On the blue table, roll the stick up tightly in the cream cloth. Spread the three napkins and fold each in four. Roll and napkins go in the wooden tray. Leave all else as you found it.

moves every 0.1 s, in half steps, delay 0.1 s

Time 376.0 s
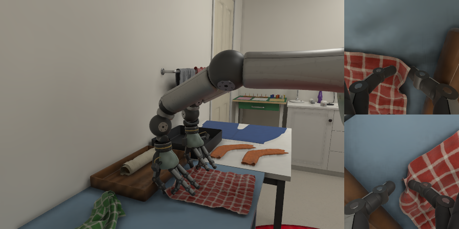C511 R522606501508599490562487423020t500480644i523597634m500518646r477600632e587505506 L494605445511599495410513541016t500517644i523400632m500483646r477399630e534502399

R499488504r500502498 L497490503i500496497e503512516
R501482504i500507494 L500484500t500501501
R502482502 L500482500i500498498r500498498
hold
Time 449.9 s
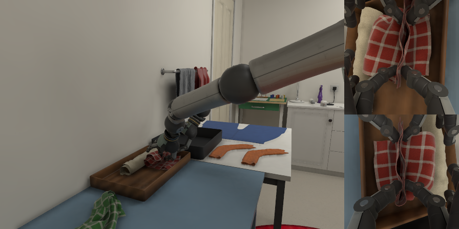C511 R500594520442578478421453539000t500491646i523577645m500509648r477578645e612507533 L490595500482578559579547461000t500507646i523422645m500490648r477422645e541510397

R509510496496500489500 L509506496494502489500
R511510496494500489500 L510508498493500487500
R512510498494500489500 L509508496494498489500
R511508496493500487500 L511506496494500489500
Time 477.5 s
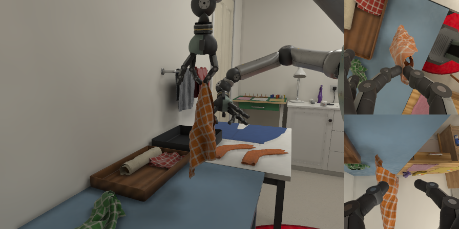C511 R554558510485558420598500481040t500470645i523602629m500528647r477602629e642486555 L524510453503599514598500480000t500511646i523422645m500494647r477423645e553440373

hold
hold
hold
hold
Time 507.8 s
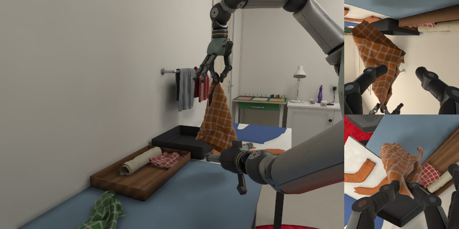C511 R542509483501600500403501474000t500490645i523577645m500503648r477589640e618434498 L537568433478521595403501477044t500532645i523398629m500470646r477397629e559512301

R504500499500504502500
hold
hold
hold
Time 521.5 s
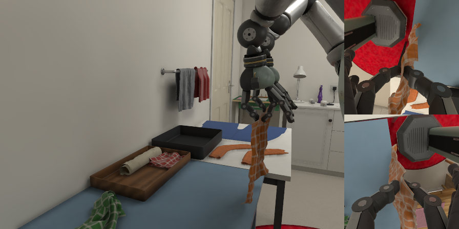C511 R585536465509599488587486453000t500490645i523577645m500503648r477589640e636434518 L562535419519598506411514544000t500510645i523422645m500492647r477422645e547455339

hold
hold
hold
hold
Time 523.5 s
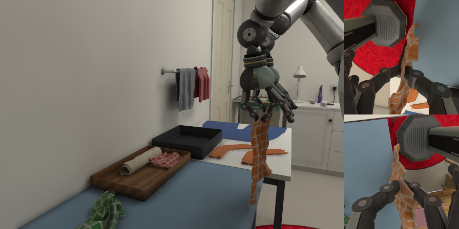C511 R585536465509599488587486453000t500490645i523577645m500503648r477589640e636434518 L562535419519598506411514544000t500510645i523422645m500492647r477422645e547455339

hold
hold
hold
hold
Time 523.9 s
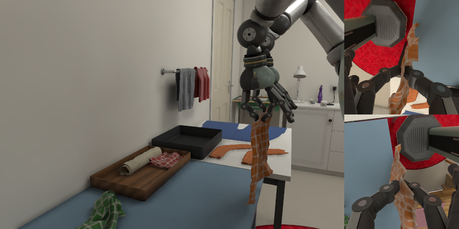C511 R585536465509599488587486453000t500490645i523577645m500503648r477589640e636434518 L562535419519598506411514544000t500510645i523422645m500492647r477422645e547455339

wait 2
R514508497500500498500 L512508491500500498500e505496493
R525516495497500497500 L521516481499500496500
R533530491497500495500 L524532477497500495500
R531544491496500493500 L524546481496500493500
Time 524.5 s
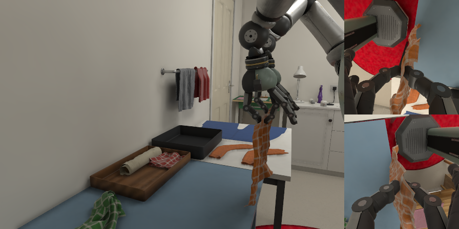C511 R588538464511598486587484453000t500490645i523577645m500503648r477589640e636435520 L565537417521598506412516544000t500510645i523422645m500492647r477422645e547456337

R522558495494500493500 L520558488496500493500
R512564498494500493500e464526505 L511564494496500493500
R506566499497500495500 L505566497497500495500
R502566500499500496500 L502566500499500496500
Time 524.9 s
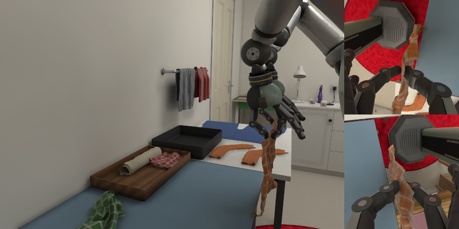C511 R592551463517597483586477454000t500490646i523577645m500503648r477589640e627441521 L568550414526596503413523543000t500510645i523422645m500492647r477422645e542463339

R495562503500500498500 L495564503e482522520
R486560509 L485560507
R478560513e460546513 L478558513
R473558516e463552516 L473558516
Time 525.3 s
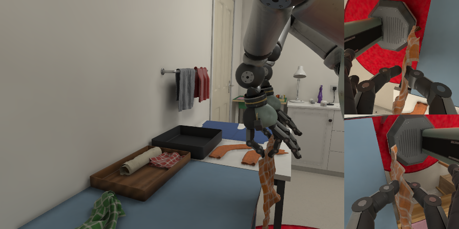C511 R589564464518597483585476454000t500490646i523577645m500503648r477589640e617450522 L566563415528596502413524543000t500510645i523422645m500492647r477422645e538469344

R471554516500500502500e468548513 L469554517500500502500
R469550517501500504500e473550516 L467550517
R465548518501500504500e471550508 L465548518501498504500
R461546520e475546507 L463546520
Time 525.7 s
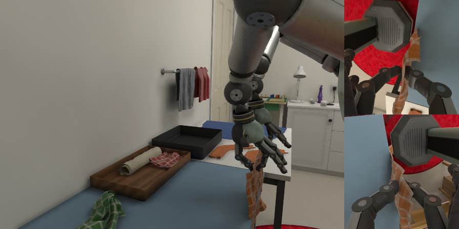C511 R582576468517597483586477454000t500490646i523577645m500503648r477589640e610461525 L558575419527596502413524543000t500510645i523422645m500492647r477422645e534474350

R459544521503500503500e477546507 L459544521501500504500
R457540521e478538503 L457540521
R465530518e483524497 L465530518503500503500
R476520511500500502500e490520500 L476520513
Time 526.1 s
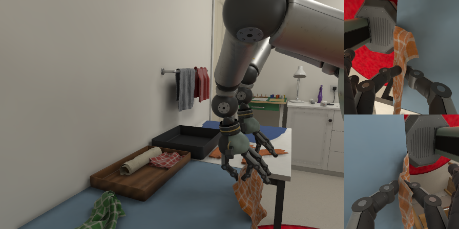C511 R573585473516597484586478454000t500490646i523577645m500503648r477589640e605470526 L549584424526597503413522543000t500510645i523422645m500492647r477422645e532478356

R491510504e497514505 L489510504
hold
R502502502500500502500
hold
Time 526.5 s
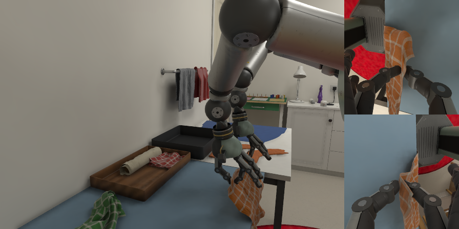C511 R570587474515598484586479454000t500490646i523577645m500503648r477589640e605472526 L546586425525597504412521543000t500510645i523422645m500492647r477422645e532479357

hold
hold
hold
R504500499
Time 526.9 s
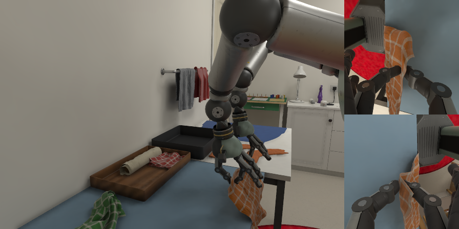C511 R570587474515598484586479454000t500490646i523577645m500503648r477589640e605472526 L546586425525597504412521543000t500510645i523422645m500492647r477422645e532479357

hold
R498502502 L498502502
R487508507 L490508508498500500500
R476514513 L476514513
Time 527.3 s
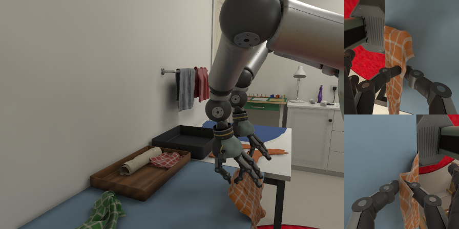C511 R569587474515598484586480454000t500490646i523577645m500503648r477589640e604473526 L545586425525597504412521543000t500510645i523422645m500492647r477422645e531479358

R459518521e486520493 L461518520497500503500
R450520525500500502500e482534494 L450522525497500505500
R448520525e482530492 L447522528497502505500
R447518528 L447518528
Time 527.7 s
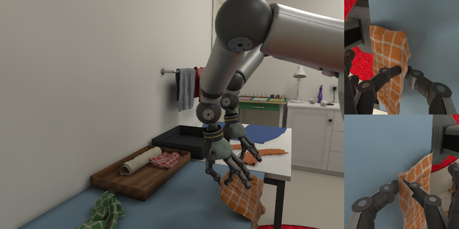C511 R560591479515598484586480454000t500490646i523577645m500503648r477589640e601478525 L536590430523597501412520543000t500510645i523422645m500492647r477422645e530481367

R444516526503500503500e478524482 L449516527497500503500e497524542
R446516526e481532486 L446514526497500505500e497526542
R447514528 L447514528497502505500
R447512528501500504500 L447512528497502507500
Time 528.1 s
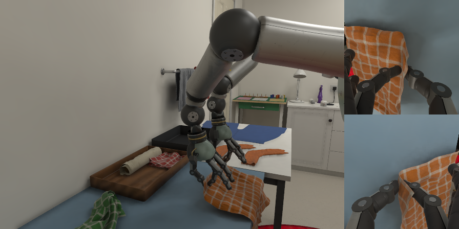C511 R547594485514598485586481453000t500490646i523577645m500503648r477589640e597484521 L523593436521598499412519543000t500510645i523422645m500492647r477422645e530486376

R446510526 L447510528
R450508525503500503500e478530474 L449508527499500504500
R454506522503500503500 L454506524499500506500e506520546
R463506518 L463504518497500505500e506520540
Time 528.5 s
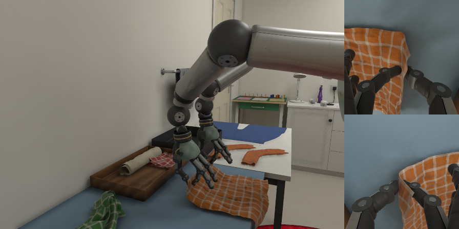C511 R535596491511598486587483453000t500490646i523577645m500503648r477589640e592490515 L511595443518598497412517544000t500510645i523422645m500492647r477422645e531489386

R474502514 L476502511498500502500e507514533
R488502509500500502500 L487502507e505510522
L495500503500500502500
R502502500
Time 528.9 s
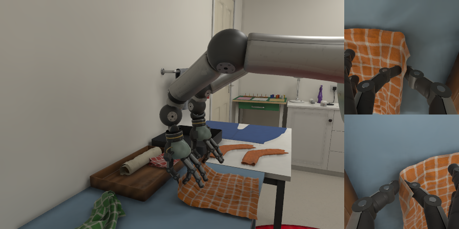C511 R530596494511599486587484453000t500490646i523577645m500503648r477589640e591491513 L506596445516599497411516544000t500510645i523422645m500492647r477422645e532491390

hold
hold
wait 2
R502500498 L502500498
hold
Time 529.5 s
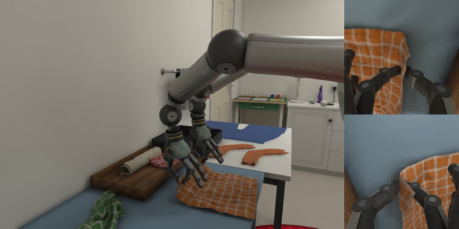C511 R530597494510599487587485453000t500490646i523577645m500503648r477589640e590491513 L506596445516599497411516544000t500510645i523422645m500492647r477422645e532491390

R502500500
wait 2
L500502500
R500502500 L495502503
R498504500 L491502506
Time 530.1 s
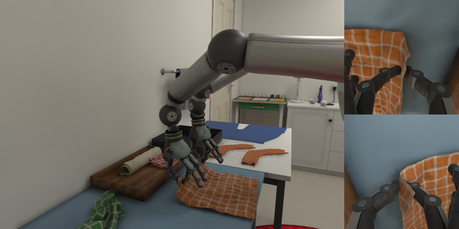C511 R530597494510599487587485453000t500490646i523577645m500503648r477589640e590491512 L505596445516599497411516544000t500510645i523422645m500492647r477422645e532492391

R498508502e494516493 L489504506
R498510502e494520493 L487506507
R498512502e494520491 L487508507
R498514502 L489512506500500502500
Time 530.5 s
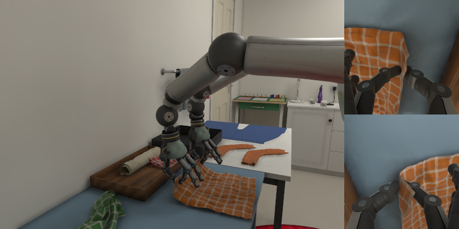C511 R528598494510599486587484453000t500490646i523577645m500503648r477589640e590494512 L502597447516599497412516544000t500510645i523422645m500492647r477422645e533494395

R497516503502500502500 L491514504
R496518501 L494516501501500504500e502520510
R497518503501500504500 L498518500e499526506
R498518502501500504500 L502518500
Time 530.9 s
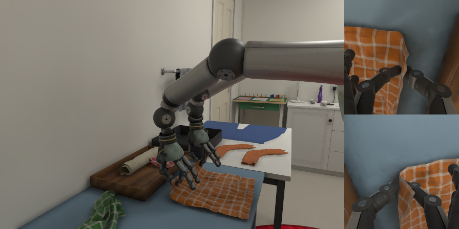C511 R527602495510599487587486453000t500490646i523577645m500503648r477589640e589497511 L500600448514599497411514544000t500510645i523422645m500492647r477422645e533498396

R498518502501500504500 L506516501
R498516500 L510514500
R498510502 L514512499
R500506500 L516512497
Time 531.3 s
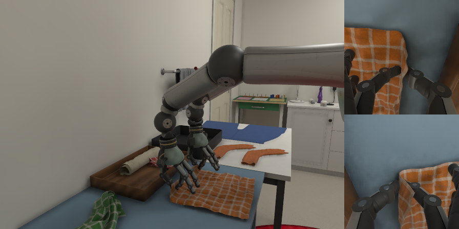C511 R526605496507599488587488453000t500490645i523577645m500503648r477589640e589499510 L501603448514599497411514544000t500510645i523422645m500492647r477422645e533500396

R502506500 L518510498
L520508498
L520508498
L516506499
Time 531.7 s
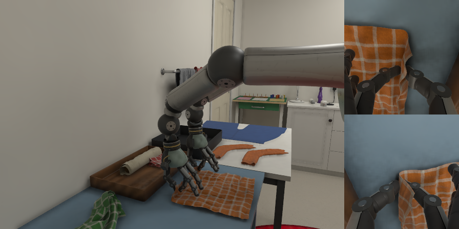C511 R526606496507599488587488453000t500490645i523577645m500503648r477589640e589500510 L504605448514599497411514544000t500510645i523422645m500492647r477422645e532500394

L514504499
hold
hold
hold
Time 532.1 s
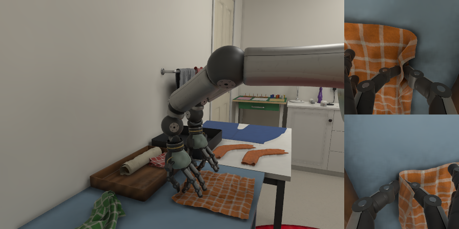C511 R526606496507599488587488453000t500490645i523577645m500503648r477589640e589500510 L506606448514599497411514544000t500510645i523422645m500492647r477422645e532500393

L502500500497500503500t500490495i500498499m500516492r500498499
L502500500495500503500t500496498i500488494m500507496r500488494
Lt500503499i500484491m500497499r500481488
L504502499498502500500t500506500i500479486m500494500r500482488
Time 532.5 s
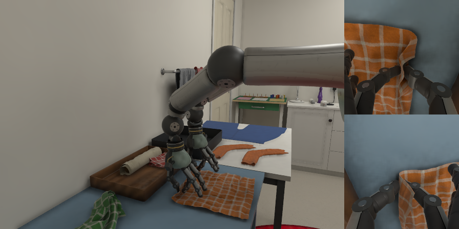C511 R526606496507599488587488453000t500490645i523577645m500503648r477589640e589500510 L506606448513599495411514544000t500510645i523416643m500492647r477416642e532500395

L501502496t500507500i500485489m500493500r500487491
L496502493i500492493r500492494
L494502489t500502500i500496496m500498500r500495496
L493502487i500497497
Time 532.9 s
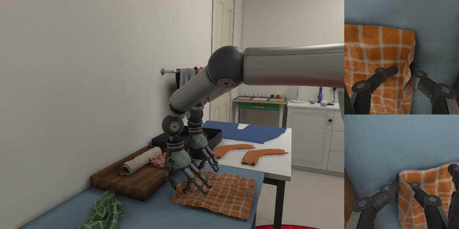C511 R526606496507599488587488453000t500490645i523577645m500503648r477589640e589500510 L505606447513599494411514544012t500516645i523400632m500486646r477400631e532500395

L491502488i500496496r500498498
L489500488i500496496
L489500486i500496496
L489500488i500496496
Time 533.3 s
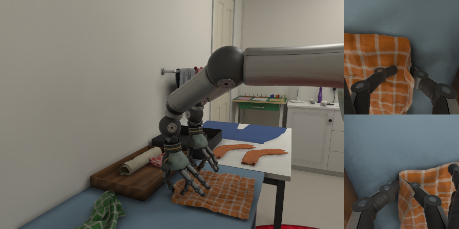C511 R526606496507599488587488453000t500490645i523577645m500503648r477589640e589500510 L502606444513599494411514544012t500516645i523401633m500486646r477398629e532500393

L494500493i500496496
hold
hold
L496502493
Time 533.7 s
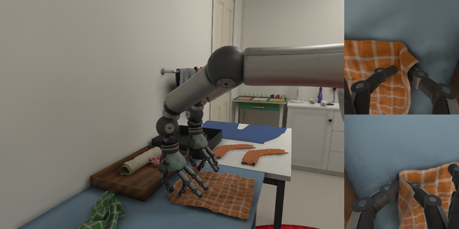C511 R526606496507599488587488453000t500490645i523577645m500503648r477589640e589500510 L501606443513599494411514544012t500516645i523402633m500486646r477398629e532500393

L491502486i500496496
L486502484
L487500486
L487502488
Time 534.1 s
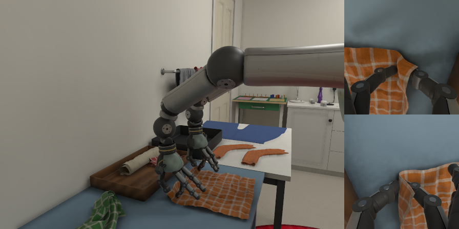C511 R526606496507599488587488453000t500490645i523577645m500503648r477589640e589500510 L498606440513599494411514544012t500516645i523402633m500486646r477398629e532500392

L485502489i500496496
L483502489
L483500489
L483498487i500494494
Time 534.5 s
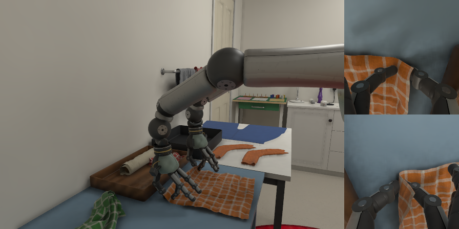C511 R526606496507599488587488453000t500490645i523577645m500503648r477589640e589500510 L494606438513599494411514544012t500516645i523402633m500486646r477398629e532501393

L481498488e506514511
L483496487e504514511
L487496486i500496496
L494496491
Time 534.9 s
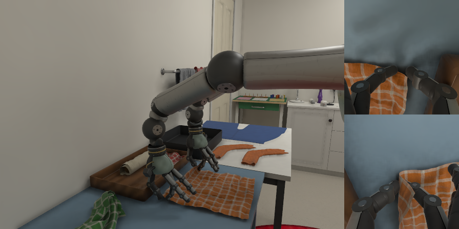C511 R526606496507599488587488453000t500490645i523577645m500503648r477589640e589500510 L489605435513599494411514544012t500516645i523401632m500486646r477398629e532503394

hold
hold
hold
Rt500510495i500503499m500483491r500501499 L505490495500496500500t500504500i500496496m500496500
Rt500503497i500511495m500495495r500506496 L508478490500492500500t500507500m500492500
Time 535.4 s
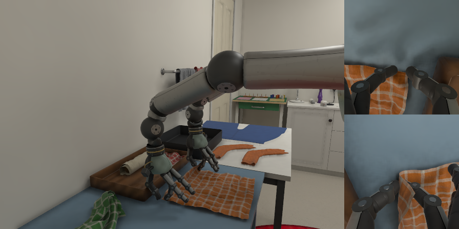C511 R526606496507599488587488453000t500490645i523577645m500503648r477589640e589500510 L489605435513599494411514544012t500516645i523402633m500486646r477398629e532502393

R500502500t500494499i500520488m500509498r500512490 L513466483500488502500t500511500m500489500
R497500503t500492500i500518488m500513499 L520460477500484502500t500512500m500488500
R495500505t500490500i500515489m500514499r500510492 L526460470500480500500t500512500i500496496m500489500
R491500508t500494500i500509493m500509500 L534466466500478502500
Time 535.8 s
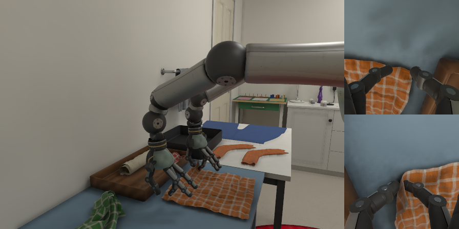C511 R525606496507599488587488453008t500485645i523595635m500511646r477598633e588500509 L492597431512599496407513534034t500526645i523402633m500475646r477398629e529496381

R490502508t500497500m500504500e491516477 L538472467500480502500
R490500508e491520477 L540476467500480502500
R491500508i500501499m500499500e492516479 L542480469500480502500i500494494
R494496509t500502499m500497499r500499501 L545484470500480502500
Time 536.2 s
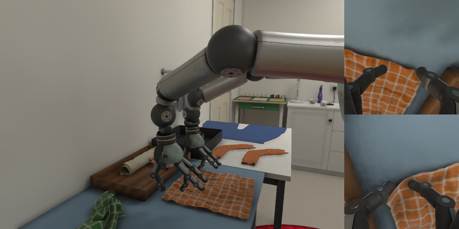C511 R522606498507599488587488453019t500481645i523602630m500518646r477603629e587503506 L500591424511599498402511519046t500533645i523402633m500469646r477398629e529492365

R498492509t500506498i500496503m500491497r500497503 L546488474500478502500
R500484510500502500500t500500501i500501500m500500501r500499500 L546490478500476502500i500496496
R508476510500512500500t500499501m500502501r500500499 L547494480498476502500e506490468
R515464511502524502500r500502498 L545494482498476502500e507480474
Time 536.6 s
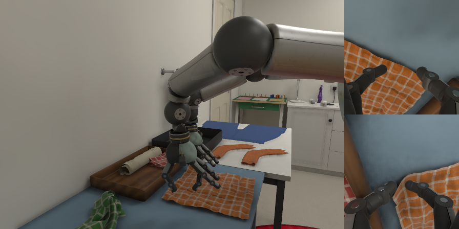C511 R521603500508599488587487451012t500483644i523601630m500514645r477600631e587501507 L509588418509600500400509502046t500533645i523401632m500469646r477398629e530491353

R523456512504530501500 L546496484500476502500e508486470
R526454509504534501500 L546498484500476502500
R525458503506536501500 L538500488500482500500i500496496
R520466498506534499500 L527500492500488500500
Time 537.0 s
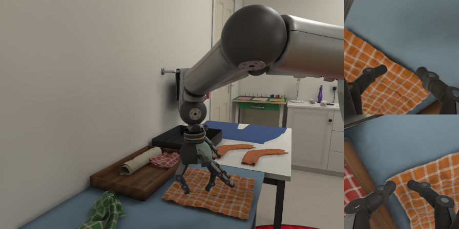C511 R525593502504599490573490432017t500482645i523603629m500517646r477603629e593494518 L519588414507600502402507484046t500533645i523402633m500469646r477398629e531489346

R512482498504520499500 L516500497500492500500
Re500490498
Li500496496
hold
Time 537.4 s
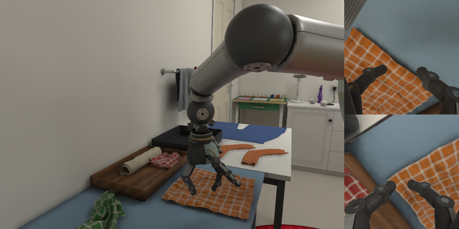C511 R527590502503600492564492423017t500482645i523603629m500517646r477603629e594492519 L521587414507600502402507479046t500533645i523402633m500469646r477398629e532489345

hold
hold
R500500490500508500500t500496500m500504500 L513502505500494500500t500501500i500496496m500499500
R493500479500518500500t500493500m500507500 L525502513498486500500
R489502468502526500500t500490500m500510500 L539502522498480502500
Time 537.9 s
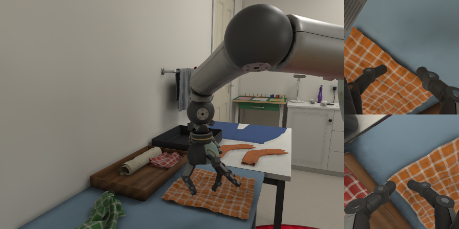C511 R526590500503600492560492421020t500480645i523603629m500518646r477603629e593493518 L523588415507600502403507476046t500533645i523402633m500469646r477398629e531490346

R487502460504532499500t500488500m500511500 L549502528498474502500
R485504456504534499500t500490500m500510500 L552504532500470502500i500496496
R485504456502536500500 L552504532500470500500
R485504456502536500500 L550506532498470500500
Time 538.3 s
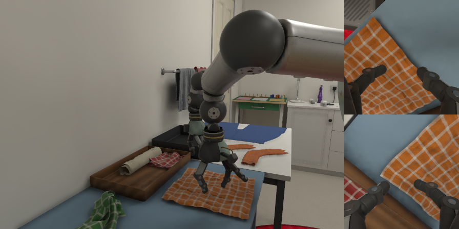C511 R522590491502600493539493408043t500469645i523603629m500530646r477603629e589496511 L533588421505600502410505457047t500533645i523402634m500468646r477398629e530492351

R485506458504536499500 L548508535498470502500e493498542
R485506458504536499500e480504455 L548508535500470502500e495488546
R485506460502536502500e482500453 L548508533500470500500i500496496e500484549
R483508461502534502500 L546510533498470502500e496494550
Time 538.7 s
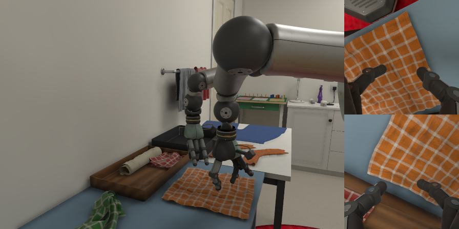C511 R518591482501600495512495401047t500467645i523603629m500532646r477603629e585497502 L543590428503600502422504437047t500533645i523403634m500468646r477398629e529490361

R484510463502534500500 L544512536498470502500e497506552
R486516462504536499500 L544520536498470500500e500514557
R486522462504536499500 L540526536498470500500
R487526466502534502500 L540530534498470502500i500496497
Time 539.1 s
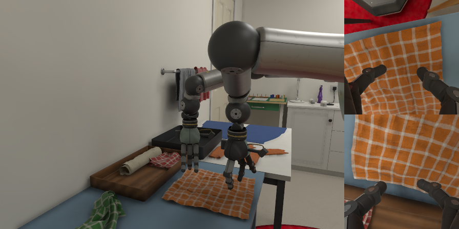C511 R514594473500600498485498401047t500467645i523603629m500532646r477603629e582502491 L552593436502600501438502421047t500533645i523403634m500468646r477398629e529493373

R489526470502530502500 L535530531498474502500
R491524475502526500500 L531528528498478500500
R494520481502520500500e494514444 L523522522498482500500i500496496
R497514484502514502500e497504466 L517516515500488502500
